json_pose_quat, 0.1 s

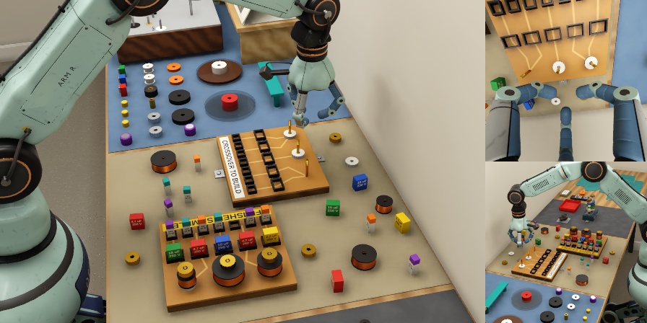R 542 130 105, -1 0 -100, 64 77 -1, 33, tips 0 -24 133, 22 12 133, -21 12 132. Base. Camera 224 -832 809, 14 77 -63, 98 -21 -5
{"arm": {"position": [0.542, 0.130, 0.105], "rotation": [0.005, -0.342, -0.940, 0.001], "gripper": 0.033, "thumb": [0.000, -0.024, 0.133], "index": [0.022, 0.012, 0.133], "middle": [-0.021, 0.012, 0.132]}, "base": [0.000, 0.000, 0.000]}

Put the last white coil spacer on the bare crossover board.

{"arm": {"position": [0.546, 0.128, 0.105], "rotation": [0.005, -0.346, -0.938, 0.001], "thumb": [0.000, -0.025, 0.133], "index": [0.021, 0.012, 0.132]}}
